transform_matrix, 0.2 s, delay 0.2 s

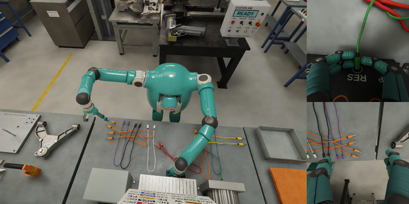R 343 -503 1083, -1 0 -100, 0 -100 0, 126, tips 0 -75 146, 12 74 147, -12 74 147. L 621 57 860, 11 -5 -99, 2 100 -5, 12, tips 0 14 129, 12 -15 130, -12 -15 130. Base. Camera 825 -68 1972, -60 -5 -80, -8 100 0
right matrix: 1.000 0.001 -0.010 0.343 0.000 -1.000 -0.004 -0.503 -0.010 0.004 -1.000 1.083; gripper: 0.126; thumb: 0.000 -0.075 0.146; index: 0.012 0.074 0.147; middle: -0.012 0.074 0.147
left matrix: -0.994 0.020 0.105 0.621 0.015 0.999 -0.047 0.057 -0.106 -0.045 -0.993 0.860; gripper: 0.012; thumb: 0.000 0.014 0.129; index: 0.012 -0.015 0.130; middle: -0.012 -0.015 0.130
base: 0.000 0.000 0.000

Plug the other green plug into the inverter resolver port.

left matrix: -0.994 0.020 0.105 0.621 0.015 0.999 -0.047 0.057 -0.106 -0.045 -0.993 0.859; gripper: 0.000; thumb: 0.000 0.005 0.124; index: 0.012 -0.007 0.126; middle: -0.012 -0.006 0.126
